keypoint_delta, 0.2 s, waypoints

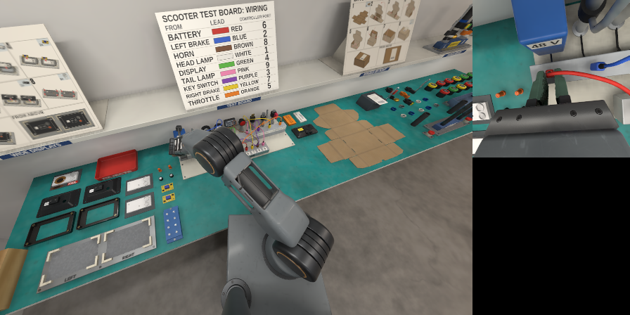R -282 671 516, -20 82 54, 94 0 35, 15. Base. Head 0 55. Camera 1559, 0 82 57, 100 0 0

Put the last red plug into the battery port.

R499500500496500498509500502 B500500500 E499500
